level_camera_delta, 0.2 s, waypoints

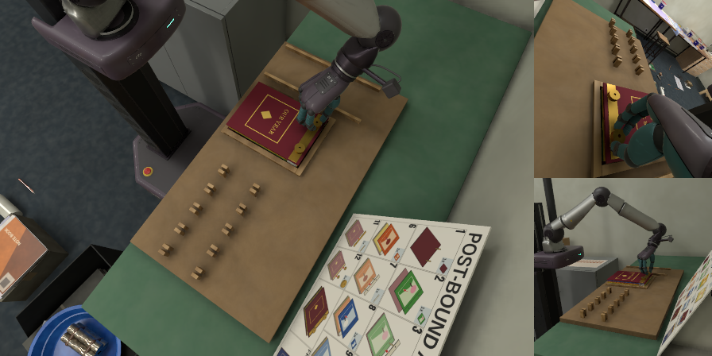R 95 635 374, 0 100 -1, -89 0 -47, 16, tips 15 29 124, 24 60 125, 6 59 125, -10 43 56, -22 42 51. Base. Camera 702, -4 94 34, 100 4 0

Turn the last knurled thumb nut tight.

R500500501500511500485t503521493i498489496m500495498r500500500l500500500 B500500500
